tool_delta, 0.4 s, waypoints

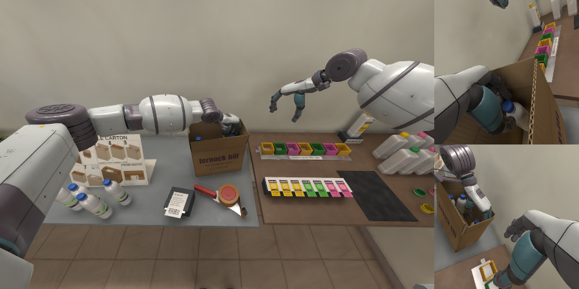R 302 369 558, 1 100 1, -63 0 77, 85, tips 21 5 153, 34 110 155, 9 111 155. L 78 547 606, 8 99 8, -73 11 -67, 39, tips 21 -29 153, 33 -89 155, 9 -88 154. Base. Head 0 46. Camera 1531, 0 72 70, 100 0 0

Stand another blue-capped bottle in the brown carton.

R500500500500500500501t499500500i500500500m500500500 L494498372500500498500t500501500i500501500m500500500 E501500
